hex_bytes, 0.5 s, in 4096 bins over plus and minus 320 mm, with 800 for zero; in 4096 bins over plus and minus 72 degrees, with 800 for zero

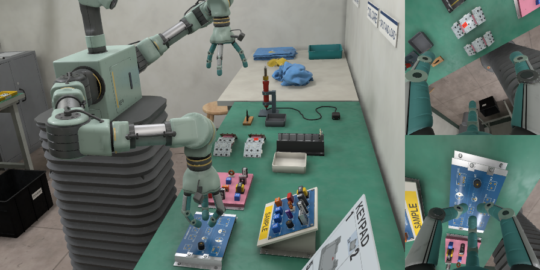R -41 567 857, 0 100 0, -83 0 55, 20, tips 0 -18 147, 16 9 146, -15 9 146. L 55 326 1494, 0 100 0, -26 0 -97, 142, tips 0 82 147, 71 -41 147, -71 -41 147. Base. Camera 637, -3 37 93, 100 8 0

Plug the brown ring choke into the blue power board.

45F8E7802801806426DA18008008008008008008008008008017FD801800800800000800800800800800800800800800800800800
